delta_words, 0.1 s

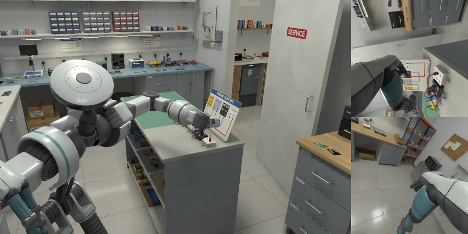R -342 423 449, 0 100 0, 92 0 -39, 119, tips 21 -14 152, 30 130 154, 6 130 155. L 207 715 1628, -24 44 87, -96 1 -27, 39, tips 22 -17 145, 22 -99 146, 8 -54 93. Base. Camera 1825, 0 38 93, 100 0 0

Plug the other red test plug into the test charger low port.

R left 1t500500500 L left 36 up 41 near 8 tipnear 7 cw 7 tipright 1 open 1t500500499i500499501m500500499 B500500500
